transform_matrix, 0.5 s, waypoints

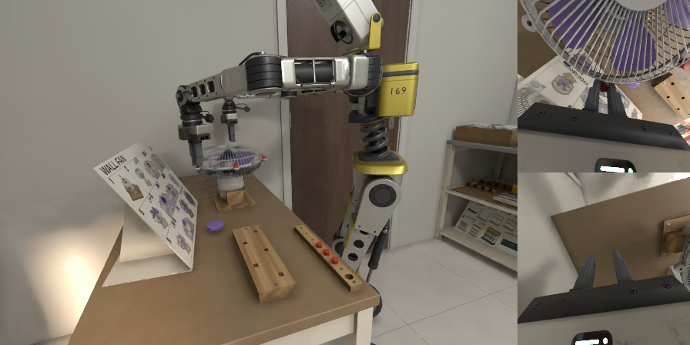R 597 -87 197, 0 0 -100, -56 83 0, 32. L 551 314 187, 1 1 -100, -90 43 0, 14. Base. Camera 101 1026 371, 30 -91 -28, -95 -30 -6
right matrix: -0.826 -0.564 -0.005 0.597 -0.564 0.826 0.000 -0.087 0.004 0.003 -1.000 0.197; gripper: 0.032
left matrix: -0.426 -0.905 0.008 0.551 -0.905 0.426 0.005 0.314 -0.008 -0.005 -1.000 0.187; gripper: 0.014
base: 0.000 0.000 0.000

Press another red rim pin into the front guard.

right matrix: -0.826 -0.563 -0.007 0.599 -0.563 0.826 -0.001 -0.086 0.006 0.003 -1.000 0.197
left matrix: -0.428 -0.904 0.000 0.551 -0.904 0.428 0.005 0.316 -0.005 0.002 -1.000 0.180; gripper: 0.000
